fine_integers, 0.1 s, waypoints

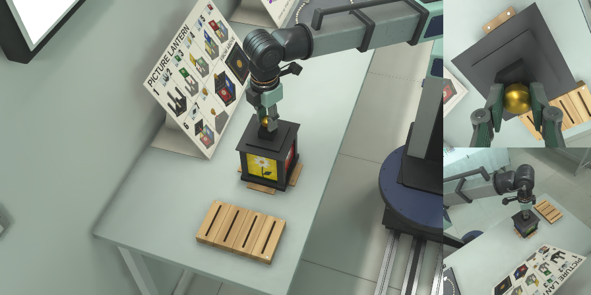R 585 -464 198, 0 0 -100, 50 87 0, 28. Camera 1430 -112 1186, -56 -33 -76, -39 92 -11
58515,-46412,19788,8103,30308,-46,2800

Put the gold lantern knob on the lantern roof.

58444,-46409,19601,7952,30358,-47,3688
